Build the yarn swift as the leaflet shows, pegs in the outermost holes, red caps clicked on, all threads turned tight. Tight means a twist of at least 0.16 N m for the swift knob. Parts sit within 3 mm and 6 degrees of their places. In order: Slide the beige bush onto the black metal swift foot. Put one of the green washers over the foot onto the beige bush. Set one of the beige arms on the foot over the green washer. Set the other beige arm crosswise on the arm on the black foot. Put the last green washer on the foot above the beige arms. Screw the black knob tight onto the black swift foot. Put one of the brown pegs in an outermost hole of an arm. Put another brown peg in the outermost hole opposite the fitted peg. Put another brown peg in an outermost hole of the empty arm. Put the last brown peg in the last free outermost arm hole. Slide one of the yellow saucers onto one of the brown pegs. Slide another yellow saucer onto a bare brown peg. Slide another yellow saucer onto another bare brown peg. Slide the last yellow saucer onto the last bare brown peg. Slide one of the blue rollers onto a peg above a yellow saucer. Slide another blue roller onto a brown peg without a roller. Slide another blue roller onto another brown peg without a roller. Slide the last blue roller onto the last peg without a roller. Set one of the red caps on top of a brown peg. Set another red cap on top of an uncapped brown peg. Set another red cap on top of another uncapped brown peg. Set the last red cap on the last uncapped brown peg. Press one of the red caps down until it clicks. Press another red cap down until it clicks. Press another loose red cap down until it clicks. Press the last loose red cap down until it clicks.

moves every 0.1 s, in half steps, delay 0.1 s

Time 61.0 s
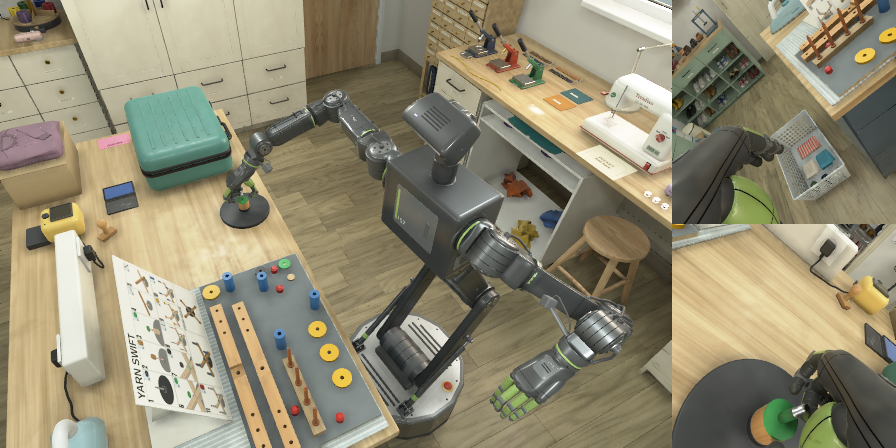C546 R415769544502600496412500453031t516515607i516578608m506543575r490540566l478539559e501705593 L597732354501600500592499540096t515512623i521394624m504394625r487393622l472396602e662733396

R498426497
R499430498
R499442498
R499466498
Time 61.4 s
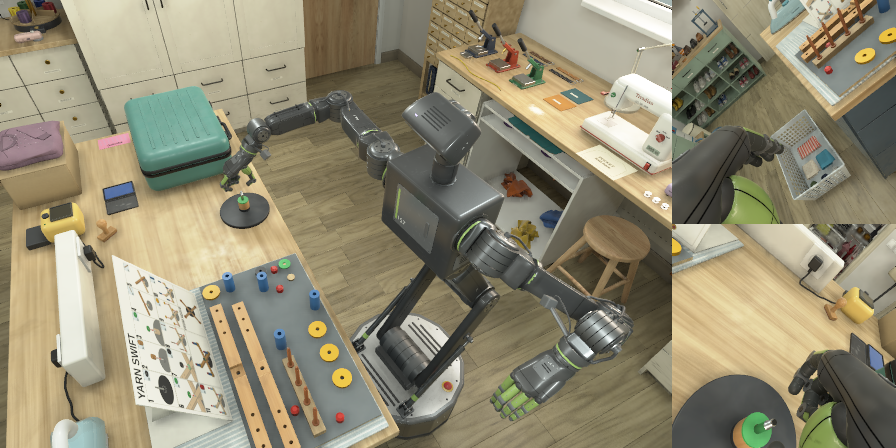C546 R415756544501600496412499453031t516515607i516578608m506543574r490540566l478539559e502705593 L597732354501600500592499540096t515512623i521394624m504394625r487393622l472396602e662733396

hold
hold
hold
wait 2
Rt501499504i500503505m500500504
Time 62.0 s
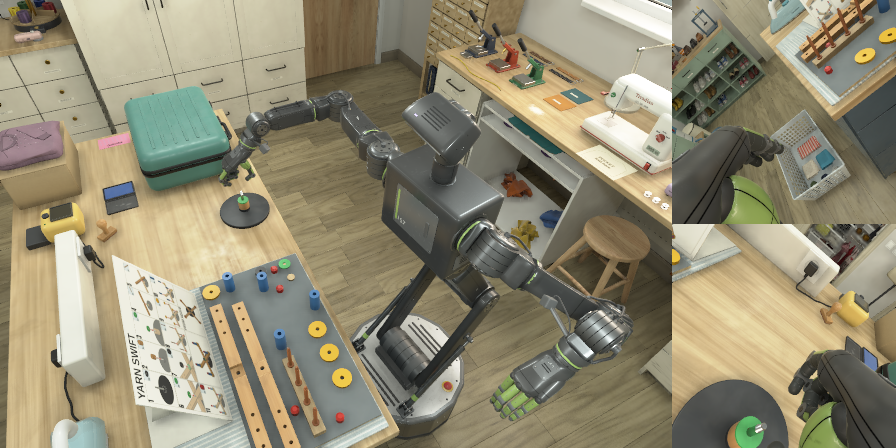C546 R415752544502600496412499453031t516515607i516578608m506543574r490540566l478539559e502705593 L597732354501600500592499540096t515512623i521394624m504394625r487393622l472396602e662733396

Rt502492512i501512514m499505522
R499498498t502483515i504521515m499528543
Rt497476511i506520510m500552543
Rt498482504i506510503m501554525
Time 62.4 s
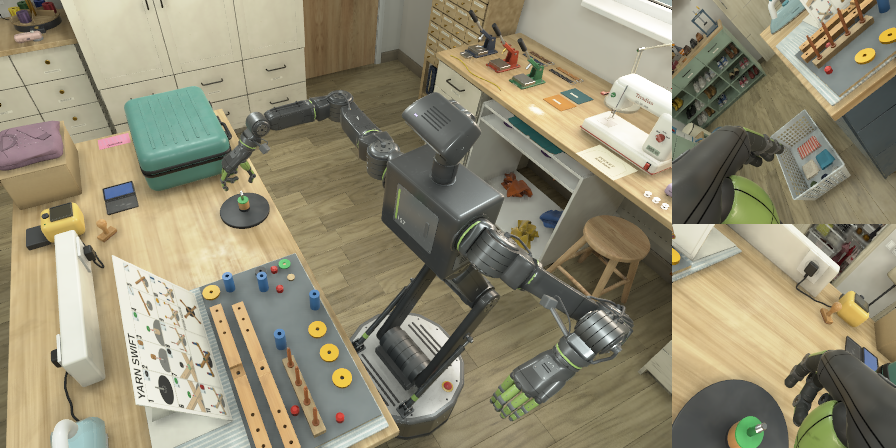C546 R415751544502600496412499453072t517498623i520601625m505569618r490540566l478539559e502705593 L597732354501600500592499540096t515512623i521394624m504394625r487393622l472396602e662733396

Rt499491500i504505500
Rt500497499m501516500
hold
Rt499499500
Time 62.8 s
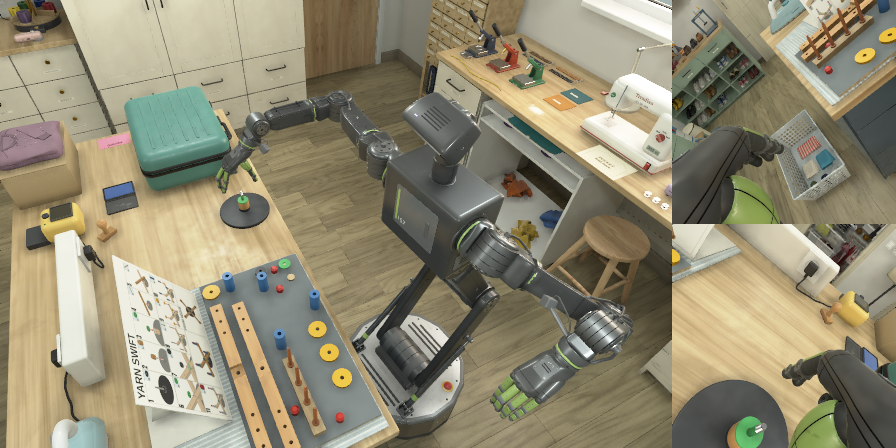C546 R415751544502600496412499453096t516489623i523604625m506605625r490540566l478539559e502705593 L597732354501600500592499540096t515512623i521394624m504394625r487393622l472396602e662733396

hold
hold
R503500475t500509501i500495500m500495500
R505500446t500512501i500488500m500488500
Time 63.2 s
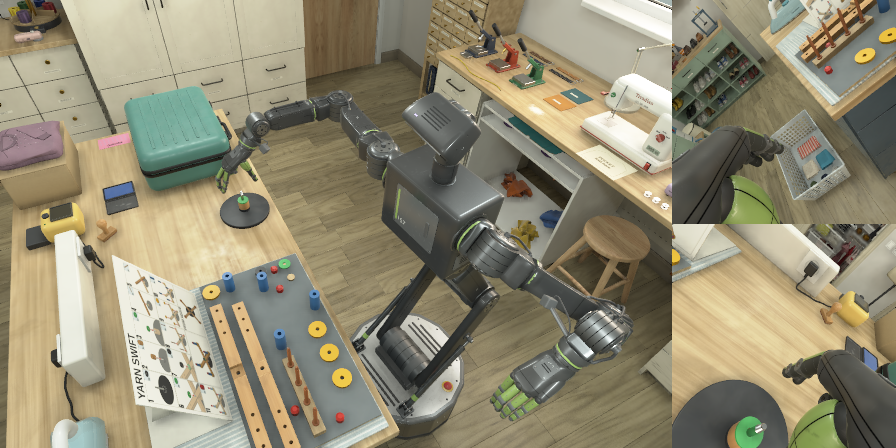C546 R416752542502600496412499453096t515490624i523603625m506605625r490540566l478539559e502705593 L597732354501600500592499540096t515512623i521394624m504394625r487393622l472396602e662733396

R505500420t500514501i500490500m500488500
R506500403502502499500t500512500i500493499m500488500
R509500392t500513500i500491499m500488500
R510502389501502502500t500512500i500489500m500488500
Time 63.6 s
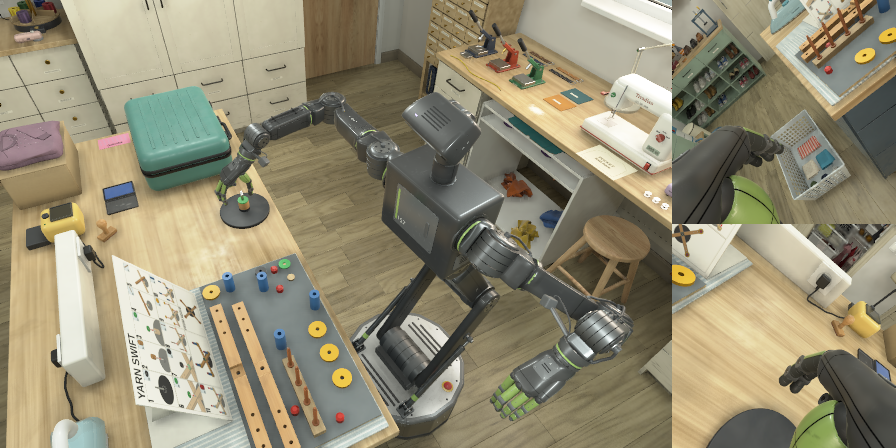C546 R417752525502600496411500454071t515505624i523591626m506591625r490540566l478539559e496705590 L597732354501600500592499540096t515512623i521394624m504394625r487393622l472396602e662733396

R510502389t500505500i500489500m500489500
R510500389t500503500i500495500m500495500
R510500389t500499500i501500500m500499500
R509500392500502500500t500505500i500498500m500498500r500500499l501501499e433502435
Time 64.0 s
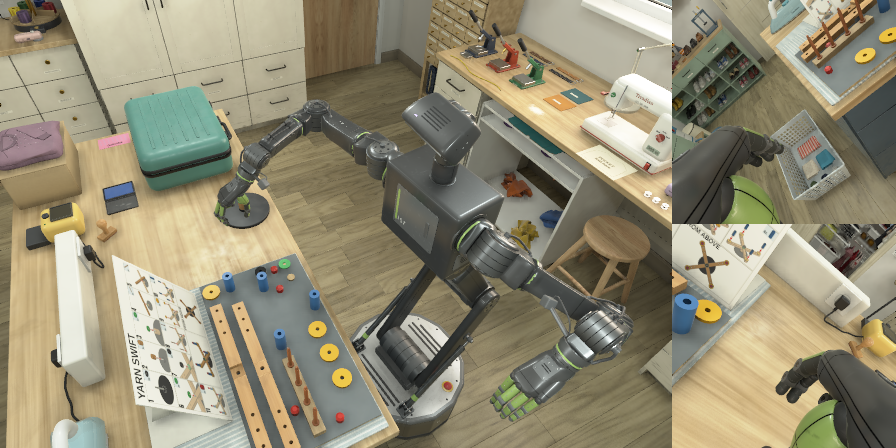C546 R420752501501600497411500454051t515513624i523580625m506579625r490540566l478539559e483707581 L597732354501600500592499540096t515512623i521394624m504394625r487393622l472396602e662733396

R511500391t500502500i500498500m500499500r500499500l501500500e435498427
R510500389501500502500t500503500i500497500m500498500r500500499e439502418
R510502389t501500500i500499500r500500501l500500501e443504413
R511500391500502500500t501500500e449502407
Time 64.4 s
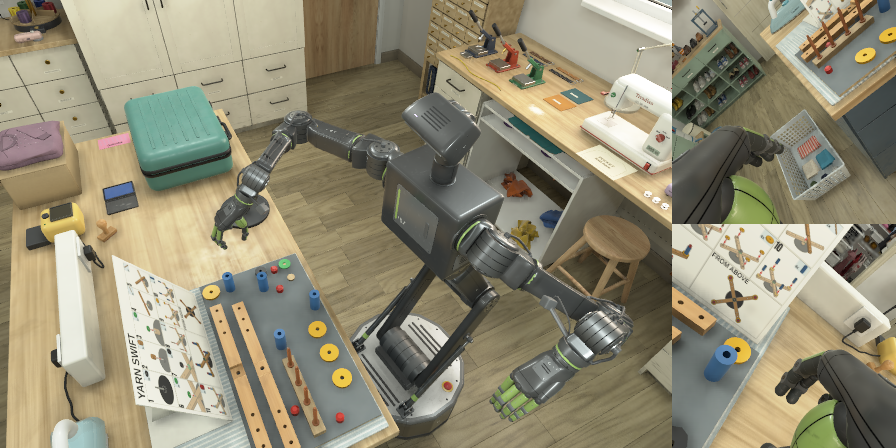C546 R422752476501600498411500455047t515516624i524578625m506578625r490540565l479539559e469708565 L597732354501600500592499540096t515512623i521394624m504394625r487393622l472396602e662733396

R512500392t500499500e455502403
R510502393m500501500e462502399
R510504393501500502500e470502401 L501498502
R510508393e477502392
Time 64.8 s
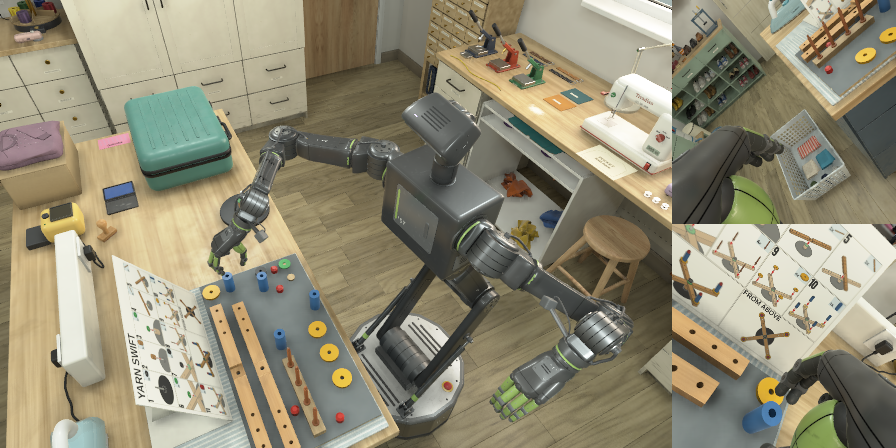C546 R424753452501600498410500456047t515515624i524578625m506578625r490540566l479539560e459708544 L597732354501600500592499540096t515512623i521394624m504394625r487393622l472396602e662733396

R511514395
R511518395500502500500
R512522397
R512522397
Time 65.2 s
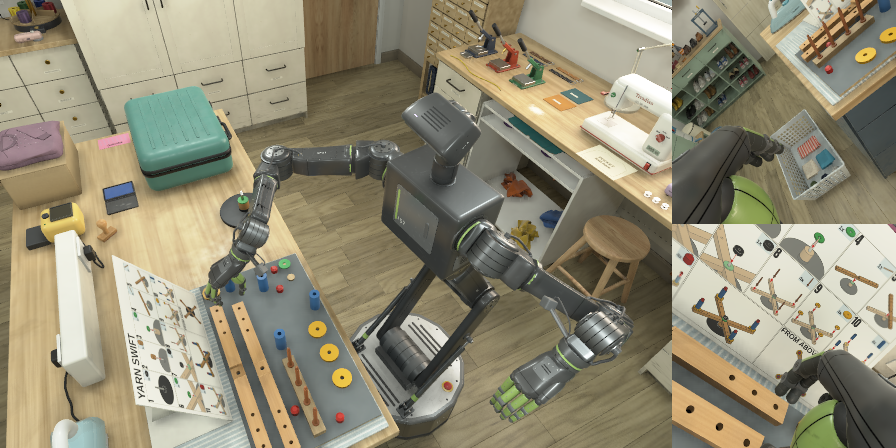C546 R427757425501600499410501457048t515515624i524578625m506578625r490540566l479539560e455710514 L597732354501600500592499540096t515512623i521394624m504394625r487393622l472396602e662733396

R512522397501500502500e519508388
R512520397e528504387
R509520403
R509524415498502501500
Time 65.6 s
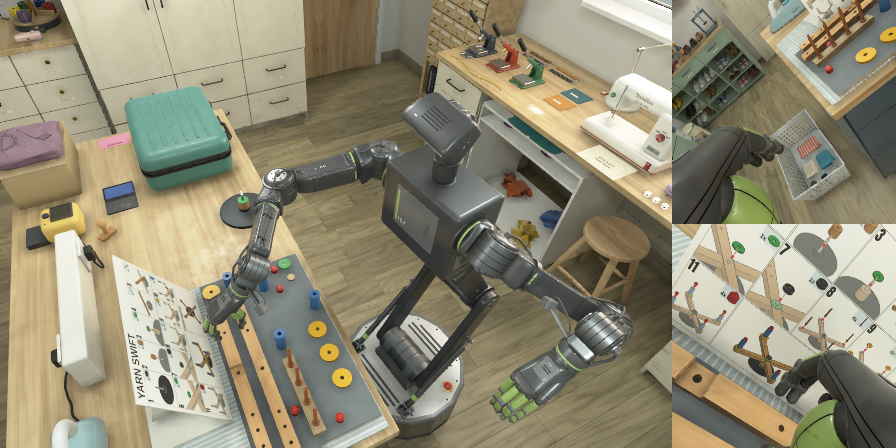C546 R429761405501600500410501457048t515515624i524578625m506578625r490540566l479539560e459711496 L597732354501600500592499540096t515512623i521394624m504394625r487393622l472396602e662733397

R507524438
R503522463
R499514487
R500504500
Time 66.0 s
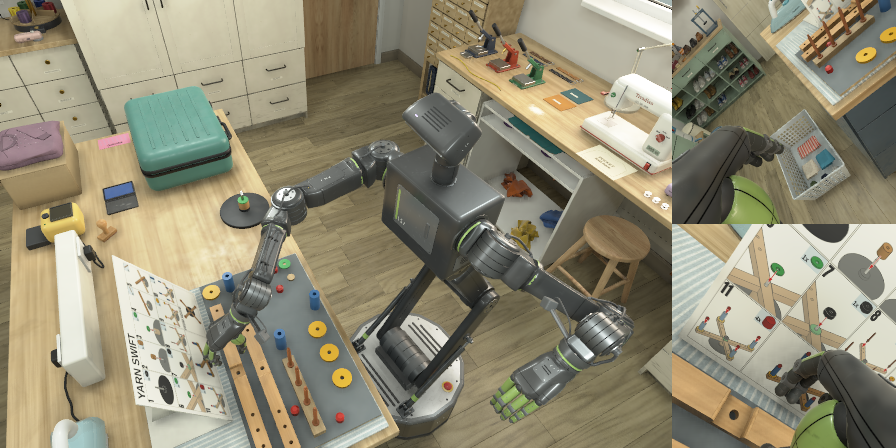C546 R430767392501600500409501457048t515515624i524578625m506578625r490540566l479539560e467715480 L597732354501600500592499540096t515512623i521394624m504394625r487393622l472396602e662733397

hold
hold
hold
hold
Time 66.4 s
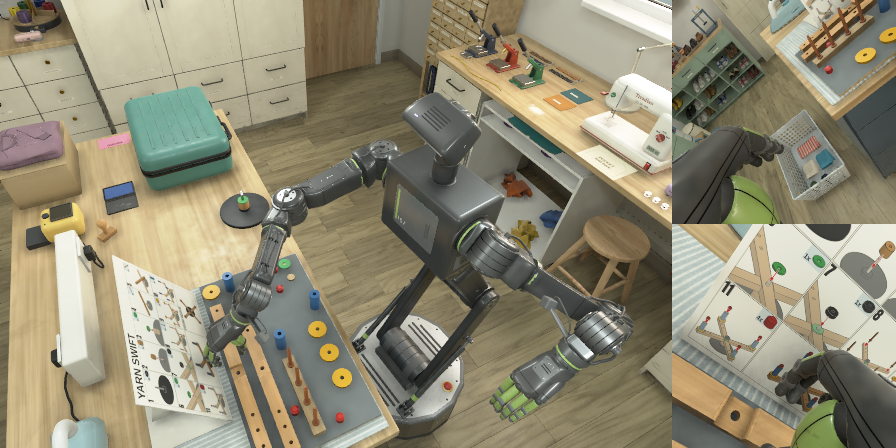C546 R430767392500600500409500457048t515515624i524578625m506578625r490540566l479539560e467715480 L597732354501600500592499540096t515512623i521394624m504394625r487393622l472396602e662733397

R500496504
R501496506
R501496506
hold
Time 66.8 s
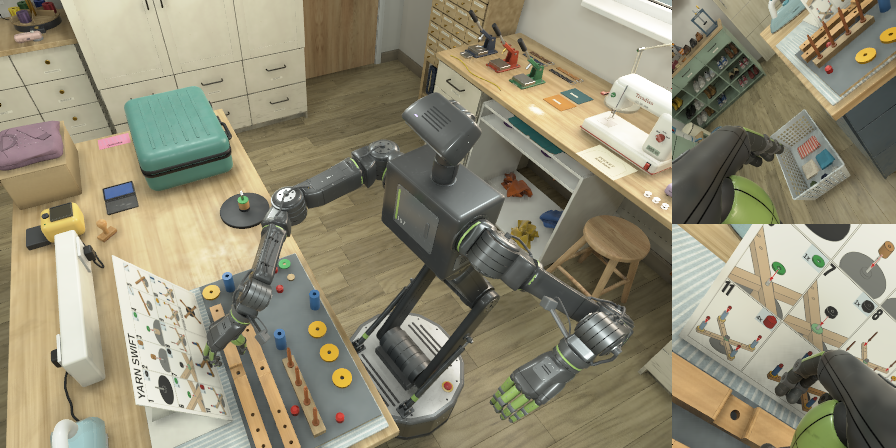C546 R430767392500600500410500457048t515515624i524578625m506578625r490540566l479539560e467715480 L597732354501600500592499540096t515512623i521394624m504394625r487393622l472396602e662733397

hold
R503508505500498500500t500502500i500499500m500498500
R505520509t500505500i500498500r500500499l500500499
R505528509500498500500t500501500i500499500m500499500l501500500
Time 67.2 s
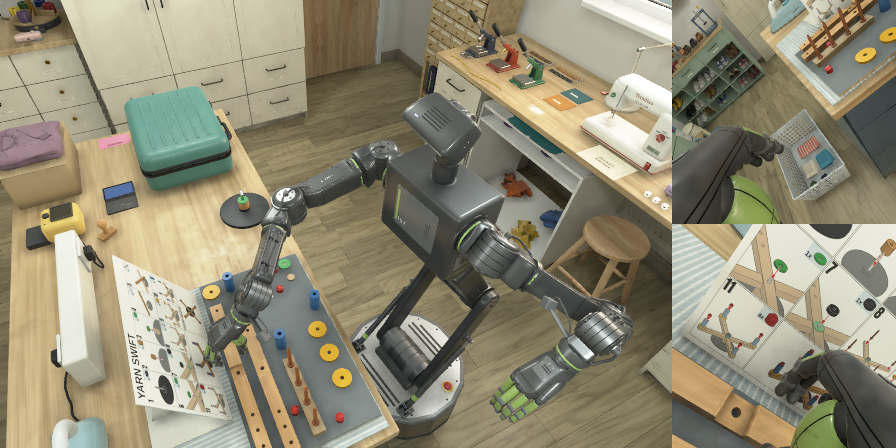C546 R431769393500600500410500457045t515517624i523577625m506577625r490540566l479539559e466716481 L597732354501600500592499540096t515512623i521394624m504394625r487393622l472396602e662733397

R503528505
R502522503t500499500
R501516502
hold
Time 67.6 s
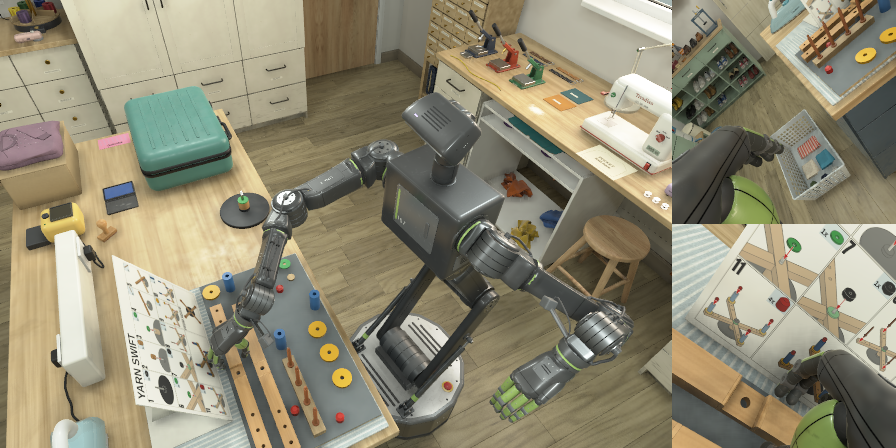C546 R431775393501600500410500456045t515517624i523576625m506577625r490540566l479539559e467719481 L597732354501600500592499540096t515512623i521394624m504394625r487393622l472396602e662733397

R499500503
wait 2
R502498503t500506500i500494500m500494500
R503498505t500512500i500488500m500488500
Rt500512500i500488500m500488500
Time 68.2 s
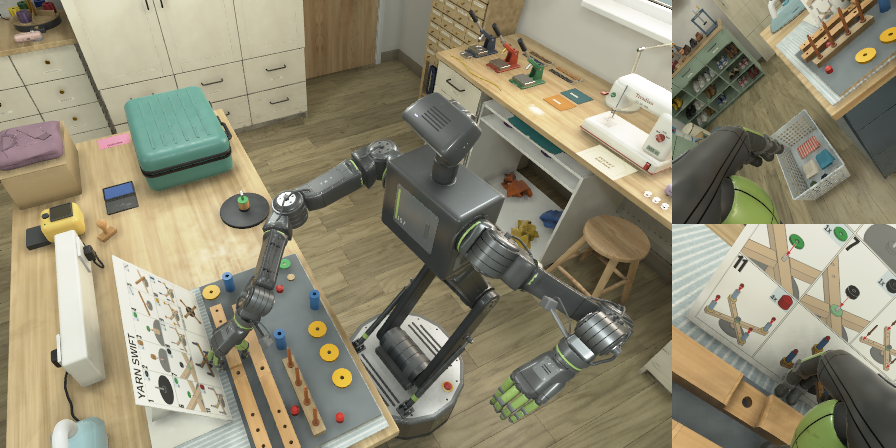C546 R431775393500600500410500456038t515520625i524573626m506573625r490540566l479539559e467719481 L597732354501600500592499540096t515512623i521394624m504394625r487393622l472396602e662733397

Ri500488500m500488500
Rt500510497i499495498m500496498
R502500503t502529490i498488495m499489494r500500498l500500498
Rt505546479i497481492m499482490r500500497
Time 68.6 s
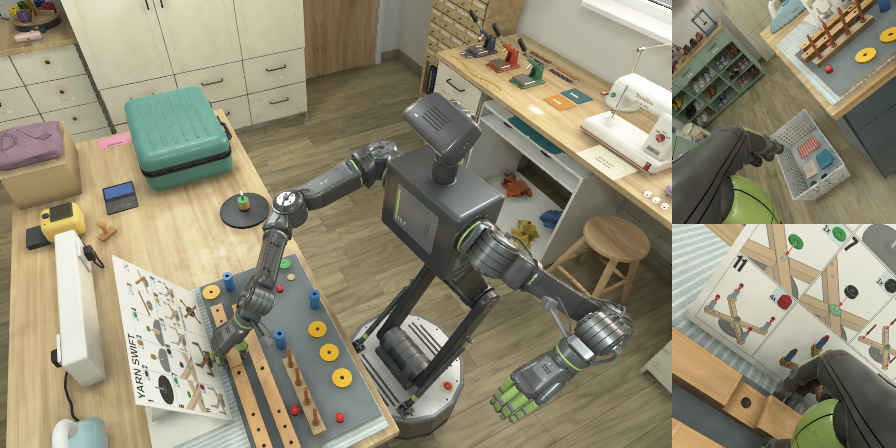C546 R431775394500600500410500456030t515522625i524566627m507567627r490540566l479539559e467719481 L597732354501600500592499540096t515512623i521394624m504394625r487393622l472396602e662733397

R499496503t506547476i497477491m499479489r500500497l500500497
R499482503t506547476i497475490m499477489r500500497
R500462504r500500497l501501498e494476501
R502434511m498476489r500500497l501501498e487460510
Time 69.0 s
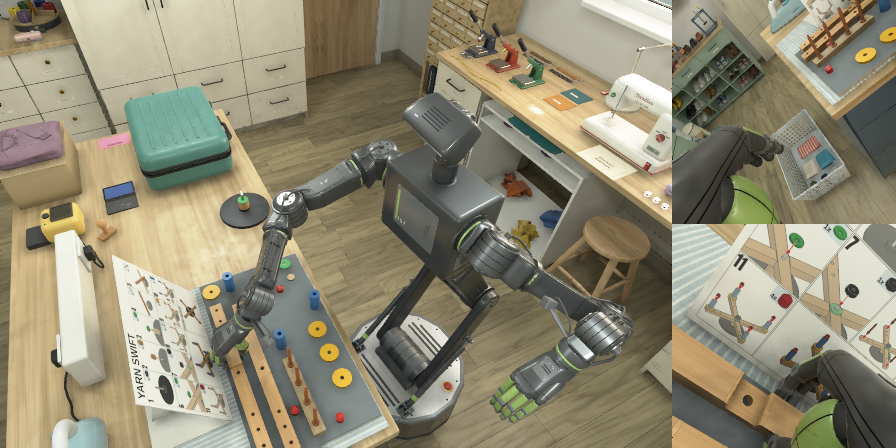C546 R431774394501600500410501456027t515526624i524568625m507568625r490540562l479539556e466719482 L597732354501600500592499540096t515512623i521394624m504394625r487393622l472396602e662733397

R505416523500504500500r500500497l500501498
R508410549500508500500
R512422574500510500500r500501497l500500498
R511444596500512500500
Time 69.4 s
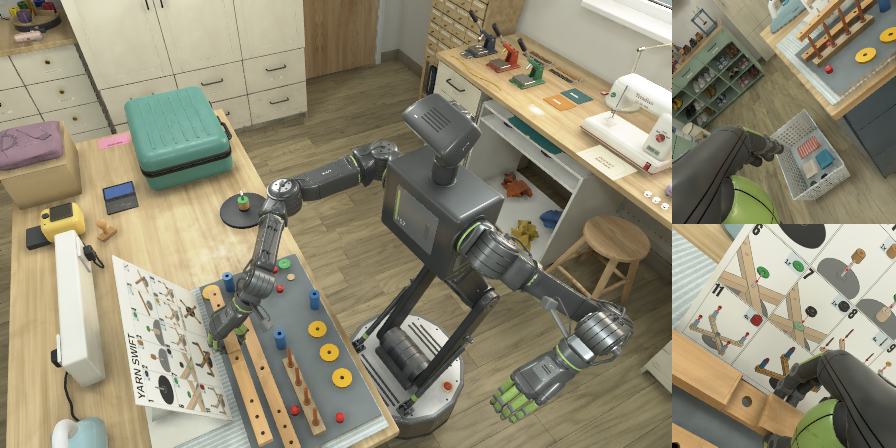C546 R432759399500600500409500459027t515525624i524567625m507568625r490540559l479540554e462710487 L597732354501600500592499540096t515512623i521394624m504394625r487393622l472396602e662733396

R511466608500516500500l500501498
R513482614499516498500e476490596
R513490614499516498500t507546476r500501499l500501499e484492594
R511492615502518499500e491494597
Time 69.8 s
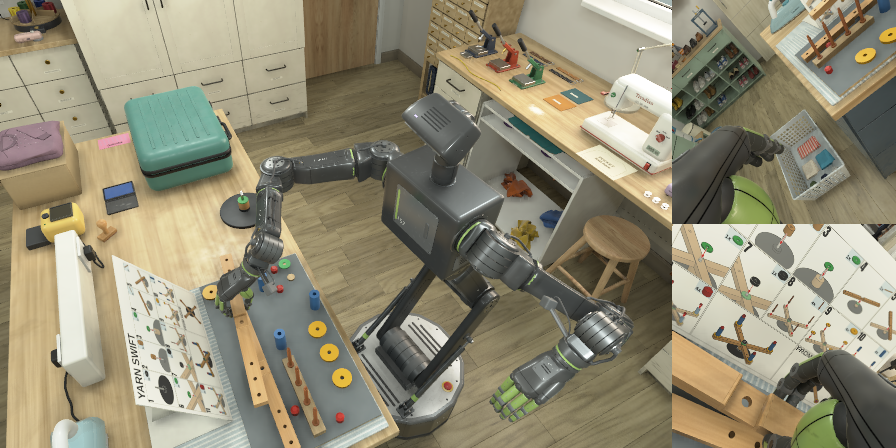C546 R435751421500600500405499469027t515525624i524567625m506568625r490541557l478541552e456707507 L597732354501600500592499540096t515512623i521394624m504394625r487393622l472396602e662733396

R509492616502518499500e498494593
R507492615500516500500r499502499
R504494615500516500500
R500492617501518497500
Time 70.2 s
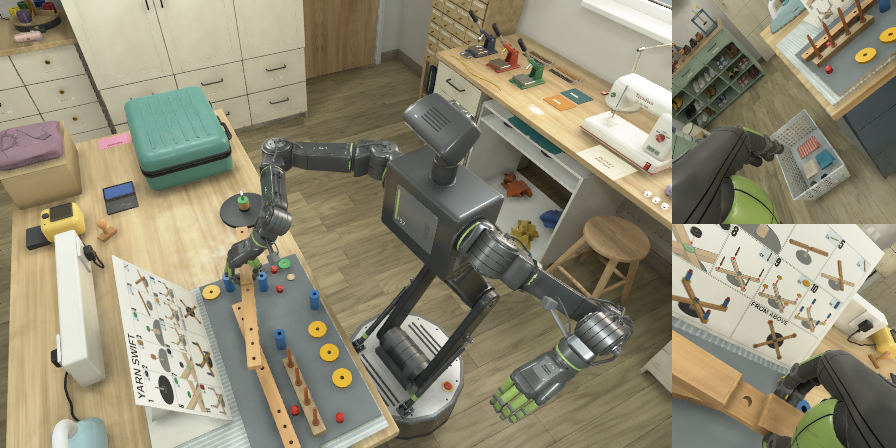C546 R437749448499600500402499482027t515525624i524567625m506568625r490543556l478542551e456706533 L597732354501600500592499540096t515512623i521394624m504394625r487393622l472396602e662733396

R499494618501518497500
R498494616500518500500
R495492615502518499500e539494596
R492492615502518499500e545492590
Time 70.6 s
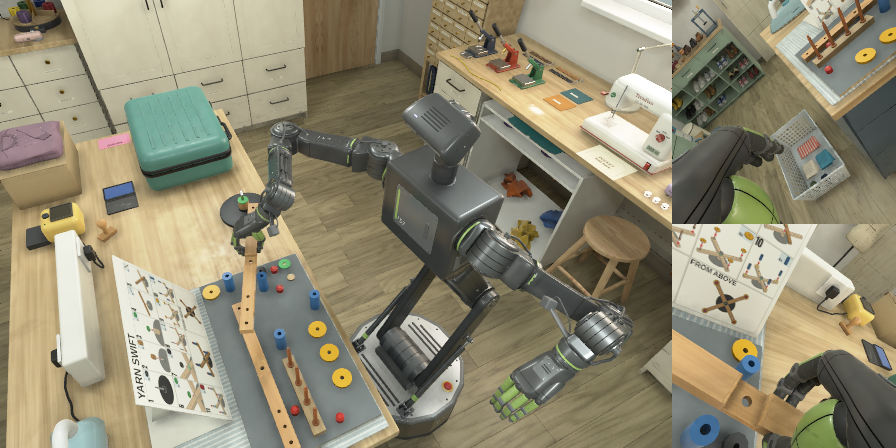C546 R436748474500600500400500496027t515525624i524568625m506568625r490543556l478542551e463706555 L597732354501600500592499540096t515512623i521394624m504394625r487393622l472396602e662733396

R490492611500518500500e552496590
R487492610500518500500
R484490613500520500500
R481492612500518500500
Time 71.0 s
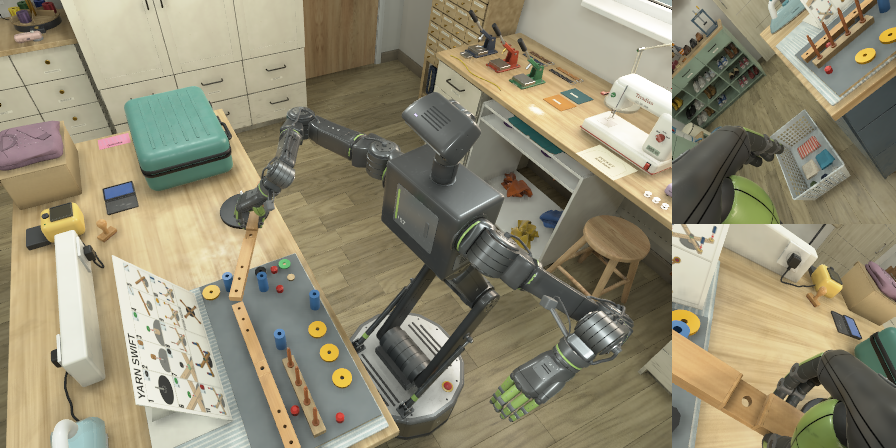C546 R434747498500600500400500510027t515525624i524568625m506568625r490543556l478542551e476705574 L597732354501600500592499540096t515512623i521394624m504394625r487393622l472396602e662733396

R480492610500518500500
R477492610502520499500
R475492609500520500500
R471492606500518500500
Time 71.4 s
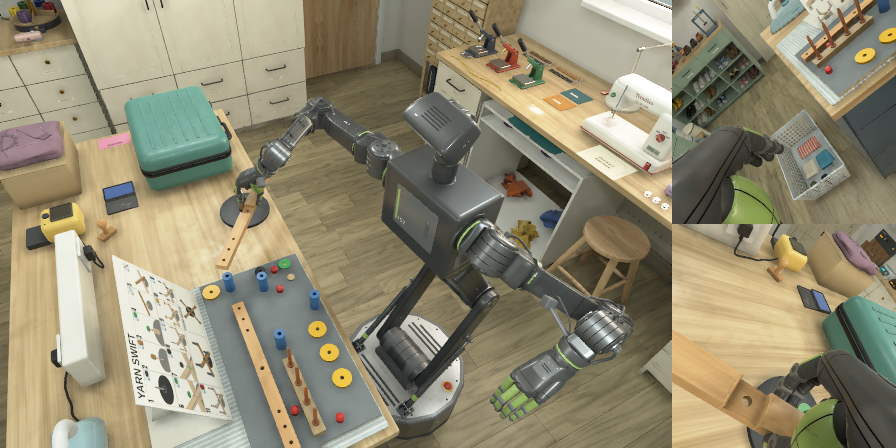C546 R430746520500600500403500522027t515525624i524568625m506568625r490543556l478542551e487706584 L597732354501600500592499540096t515512623i521394624m504394625r487393622l472396602e662733396

R468492606500514500500e550504533
R467496600500510500500e544506527
R468500590e536504520
R477508566501502502500e527502514
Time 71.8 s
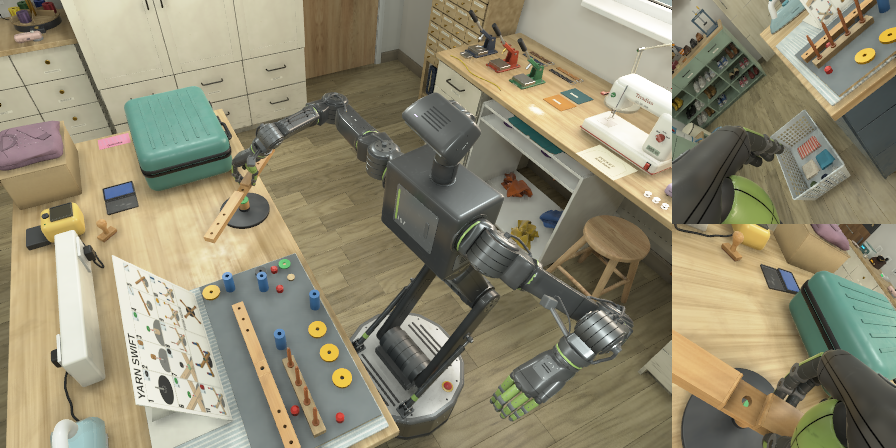C546 R423745543501600500406501533027t515525624i524568625m506568625r490543556l478542551e498706591 L597732354501600500592499540096t515512623i521394624m504394625r487393622l472396602e662733396

R484518540
R493512516
hold
R501498497
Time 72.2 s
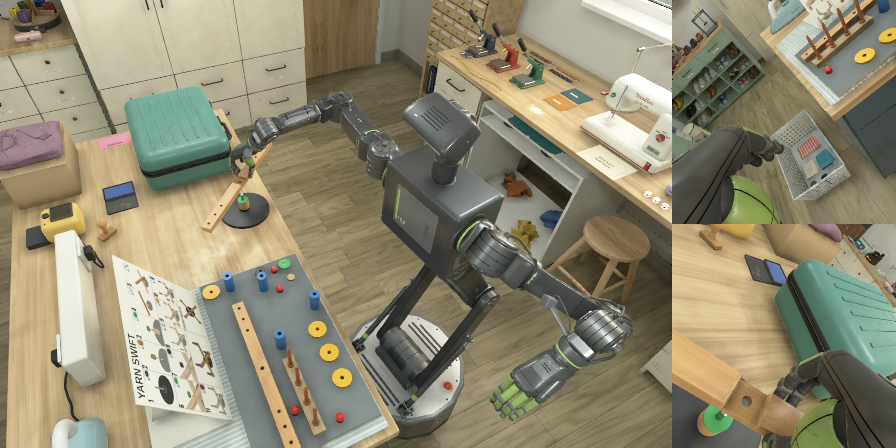C546 R419748553500600500406500534027t515525624i524568625m506568625r490543556l478542551e503706593 L597732354501600500592499540096t515512623i521394624m504394625r487393622l472396602e662733396

hold
R499498498
hold
R498498497
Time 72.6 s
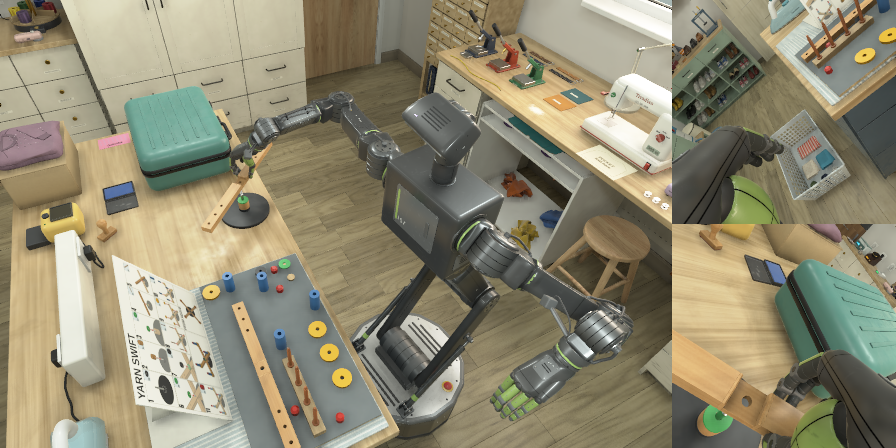C546 R419748553500600500406500534027t515525624i524568625m506568625r490543556l478542551e503706593 L597732354501600500592499540096t515512623i521394624m504394625r487393622l472396602e662733396

R497498495
hold
hold
R501512497496500500500
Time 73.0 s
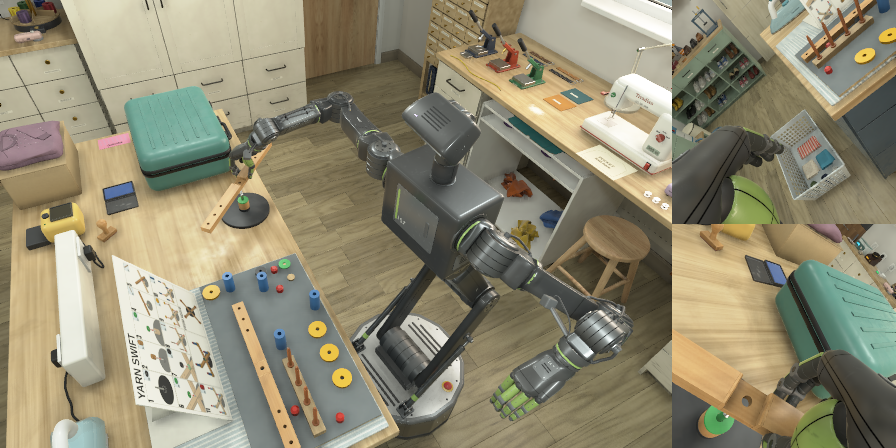C546 R419748553500600500406500534027t515525624i524568625m506568625r490543556l478542551e502706593 L597732354501600500592499540096t515512623i521394624m504394625r487393622l472396602e662733396

R502526496493502500500
R503528498493502500500
R501520497
R499510498
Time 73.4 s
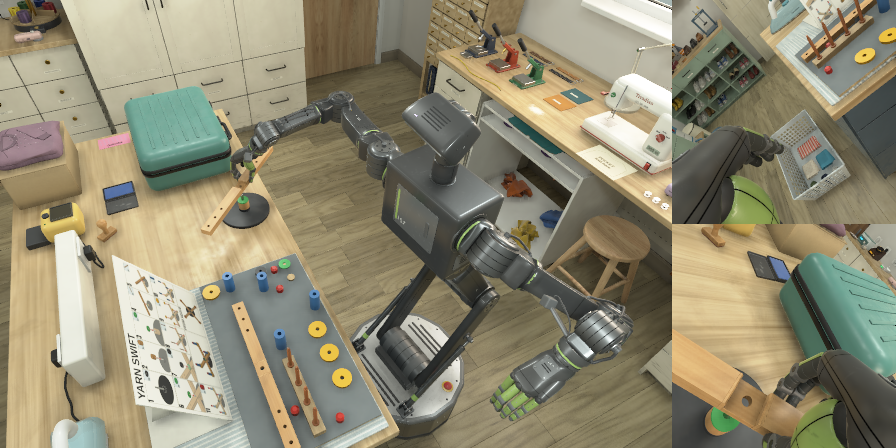C546 R419753552500600497406501535027t515525624i524568625m506568625r490543556l478542551e503706593 L597732354501600500592499540096t515512623i521394624m504394625r487393622l472396602e662733396

hold
hold
hold
hold
hold
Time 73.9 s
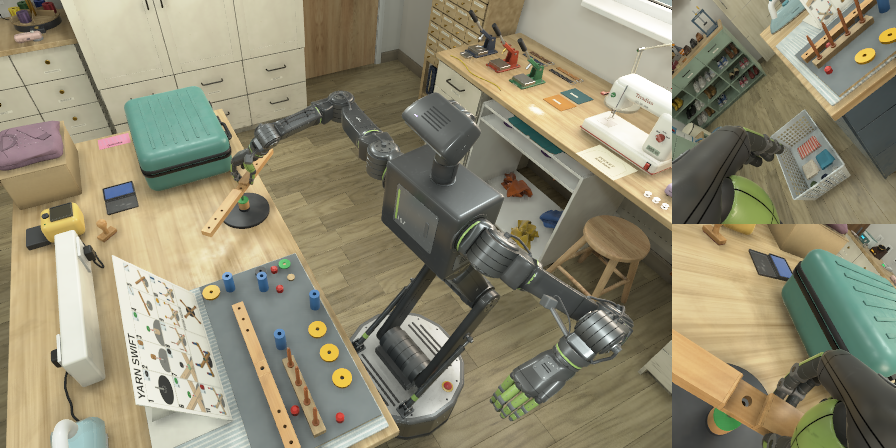C546 R419755552500600496406501535027t515525624i524568625m506568625r490543556l478542551e503706593 L597732354501600500592499540096t515512623i521394624m504394625r487393622l472396602e662733396

R499500498498502501500
R499504498
R501508497
R501508497
R499508498
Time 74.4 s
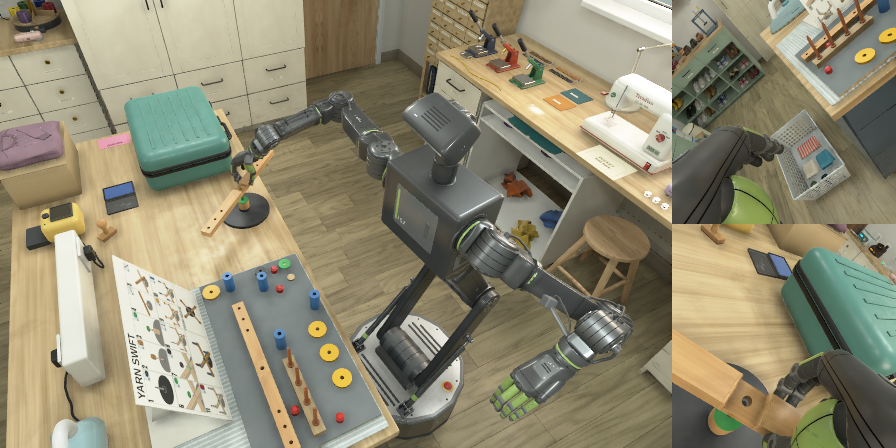C546 R419756552500600496406501535027t515525624i524568625m506568625r490543556l478542551e503706594 L597732354501600500592499540096t515512623i521394624m504394625r487393622l472396602e662733396

R499508498
R499508498
R499508498
R499508498
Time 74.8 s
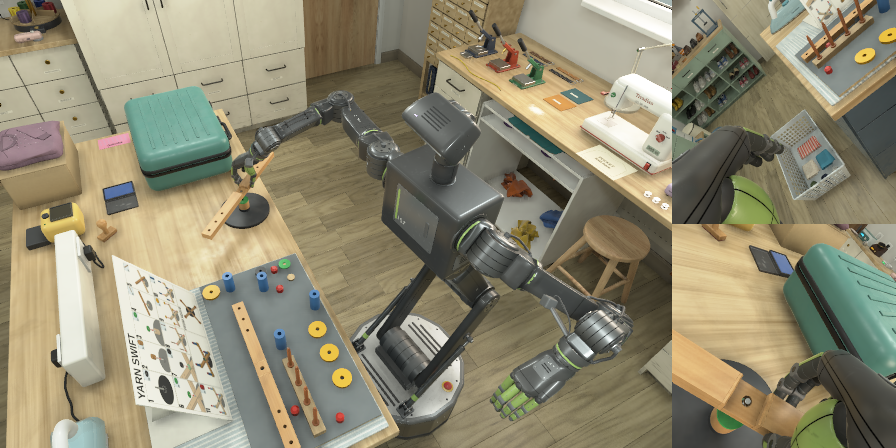C546 R419759552500600495406501535027t515525624i524568625m506568625r490543556l478542551e503706593 L597732354501600500592499540096t515512623i521394624m504394625r487393622l472396602e662733396

R500508500
R502508499
R501510497
R501512497
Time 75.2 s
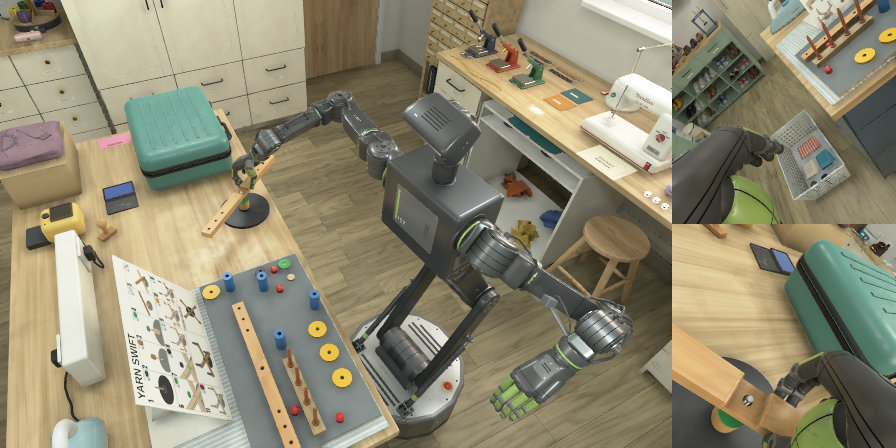C546 R419760552499600495407501536027t515526624i524568625m506568625r490543556l478542551e503706594 L597732354501600500592499540096t515512623i521394624m504394625r487393622l472396602e662733396

R498496497t507546476i496474490
hold
hold
R501496497
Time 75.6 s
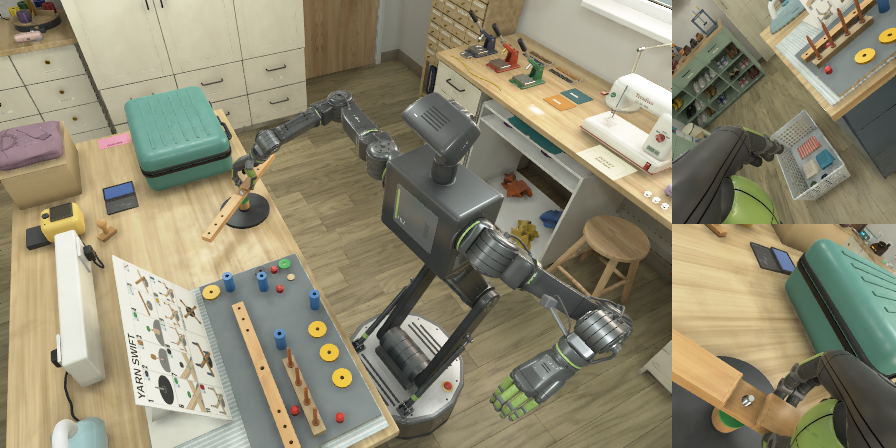C546 R419761552500600496407502535027t516526624i524568625m506568625r490543556l478542551e503706593 L597732354501600500592499540096t515512623i521394624m504394625r487393622l472396602e662733396

hold
hold
R500498496500498500500
R500502496500496500500
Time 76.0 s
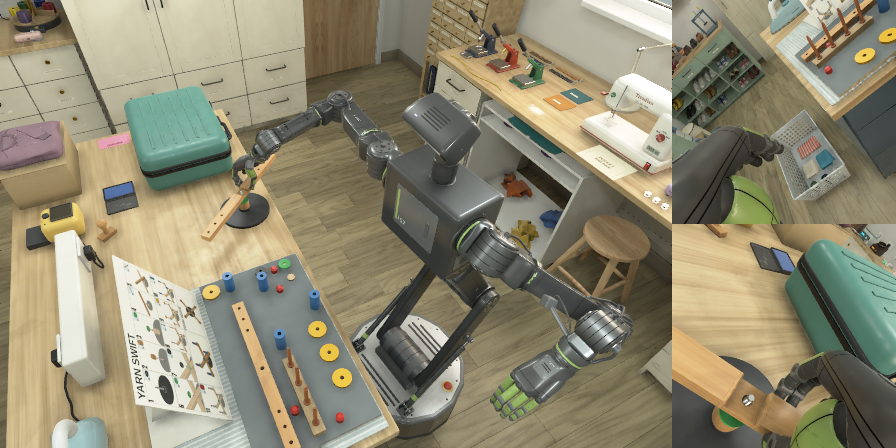C546 R419761552500600496406501535027t516526624i524568625m506568625r490543556l478542551e503706593 L597732354501600500592499540096t515512623i521394624m504394625r487393622l472396602e662733396

R499506498500494500500
R499508498
R501508497500498500500
R500508496
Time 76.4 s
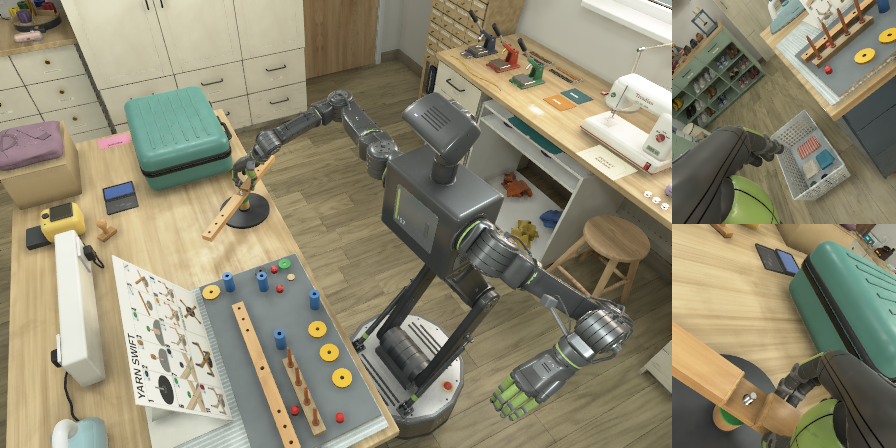C546 R419762552500600496405501532027t516526624i524568625m506568625r490543556l478542551e504706594 L597732354501600500592499540096t515512623i521394624m504394625r487393622l472396602e662733396

R500510496
R501510497
R501510497
R500510496
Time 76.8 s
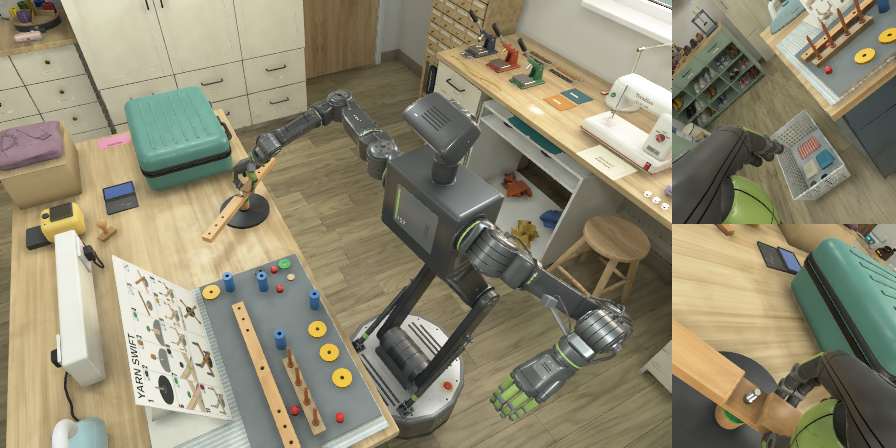C546 R419764552500600496405501532027t517526624i524568625m506567625r490543556l478542551e503706594 L597732354501600500592499540096t515512623i521394624m504394625r487393622l472396602e662733396

R498508497
hold
R500500496
hold
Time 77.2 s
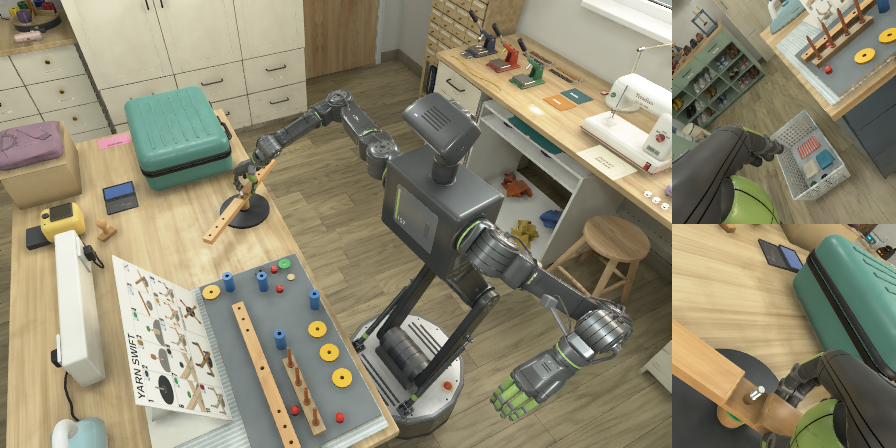C546 R419766552500600496405501532027t517526624i524568625m506567625r490543556l478542551e503706593 L597732354501600500592499540096t515512623i521394624m504394625r487393622l472396602e662733396

Rt504546477m499477489
hold
R499498498
hold
hold
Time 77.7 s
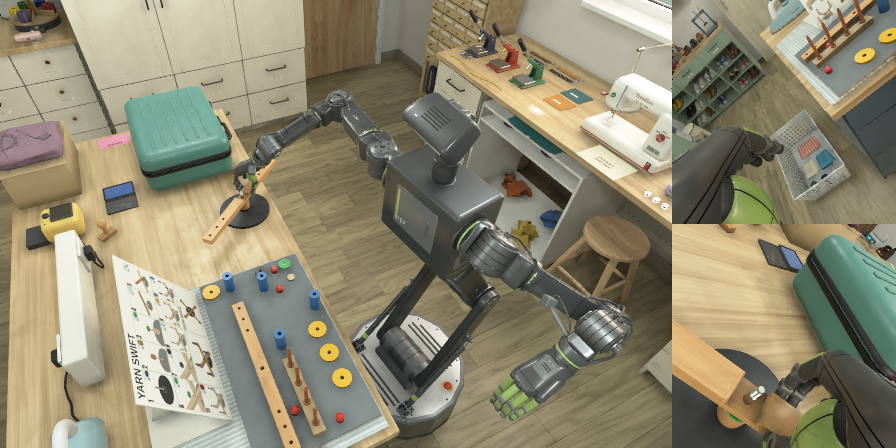C546 R419766552500600496405501532027t516526624i524568625m506568625r490543556l478542551e503706593 L597732354501600500592499540096t515512623i521394624m504394625r487393622l472396602e662733396

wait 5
Rt503537485i497480493m499482492
R501500497t500513497i499493498m500494498
R501502497t500499500i500501500m500501500
Rt500497500i501503500m500503500
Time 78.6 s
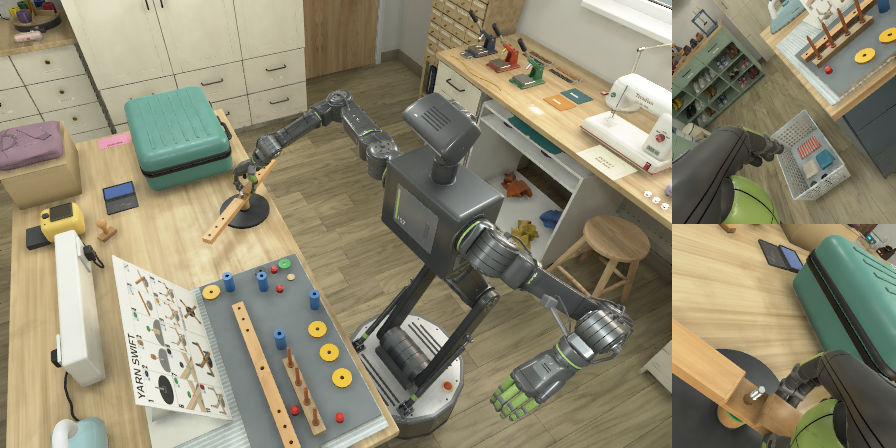C546 R419766552500600496405501532030t516524625i523569626m506569625r490543556l478542551e503705593 L597732354501600500592499540096t515512623i521394624m504394625r487393622l472396602e662733396

Rt500495500i500504500m500505500
R499502498t500488500i500512500m500512500r500498504l501498502
Rt499491500i500510500m500509500r500499503l501497503
Rt499496500i500504500m500504500r500498507l500498505
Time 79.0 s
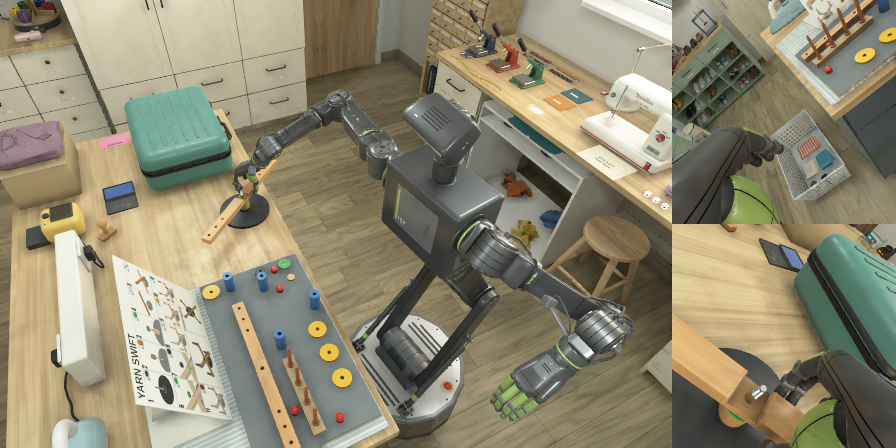C546 R419767552500600496405501532047t516516625i523578626m506577625r490542558l478540552e503706593 L597732354501600500592499540096t515512623i521394624m504394625r487393622l472396602e662733396

Rr500499504
Ri500498500l501500502
Rt500501500r500500502l501500502
hold
R499496498r500500502l500500502
R501484497r500500502l500500502
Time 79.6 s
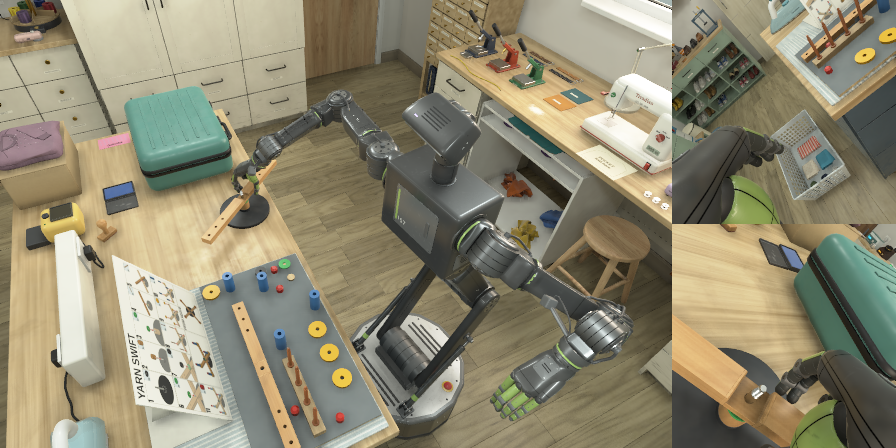C546 R419767552500600496405501532049t515515625i523579626m506579625r490541564l479539558e503706593 L597732354501600500592499540096t515512623i521394624m504394625r487393622l472396602e662733396

R500466493
R500444481500498500500r500499501
R504430465500494500500
R508436437502490499500
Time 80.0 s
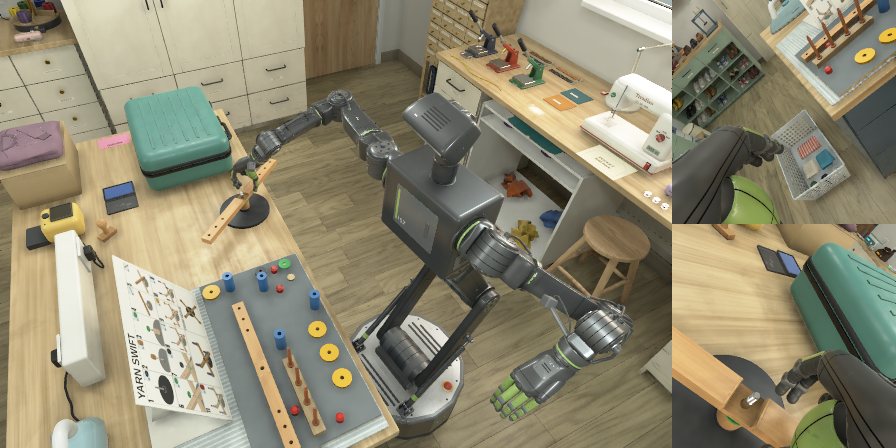C546 R419760551500600495405501532049t515515625i523579626m506579625r490541566l478539559e503705593 L597732354501600500592499540096t515512623i521394624m504394625r487393622l472396602e662733396

R512452411502488499500
R515474397502486499500
R516492392500486500500
R517502389500484500500
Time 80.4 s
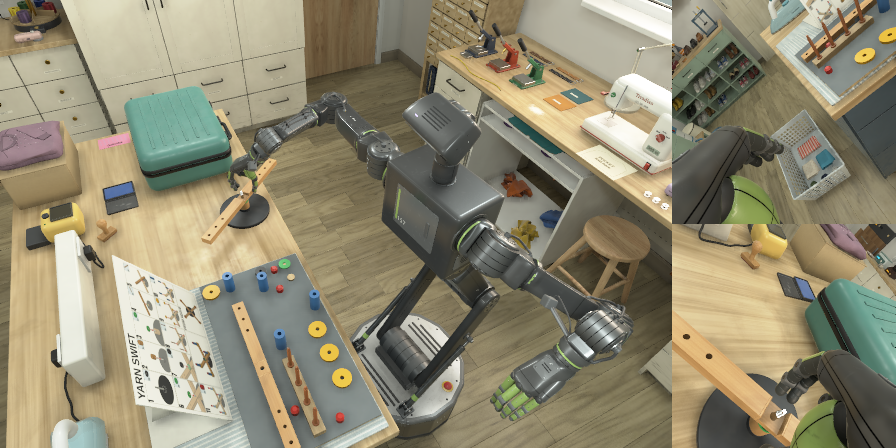C546 R423749533500600497403501523049t515515625i523579626m506579625r490540566l478539560e495706589 L597732354501600500592499540096t515512623i521394624m504394625r487393622l472396602e662733396

R516504392502484499500
R516504392499486498500
R517504389499486498500
R518506391500484500500e436500433 Le500500500
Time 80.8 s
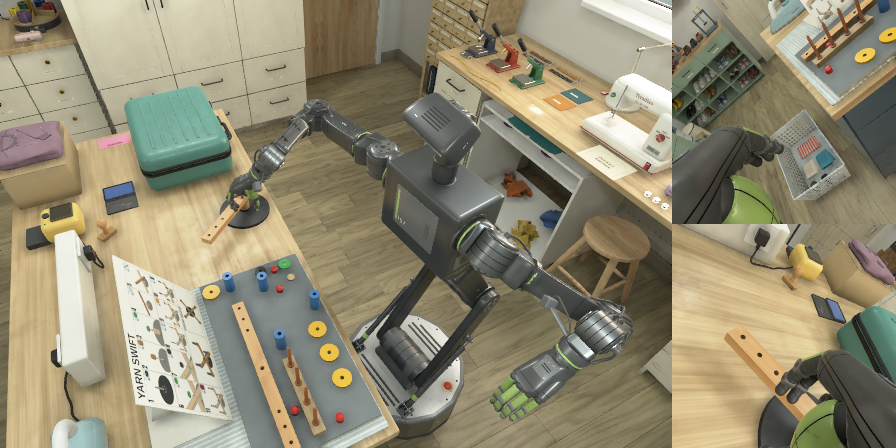C546 R427749509501600497401501512049t515515625i523579626m506579625r490540566l478539560e481707579 L597732354501600500592499540096t515512623i521394624m504394625r487393622l472396602e662733396

R518506391501484502500e439496427
R516502392500484500500
R516504392500484500500
R517506394500486500500
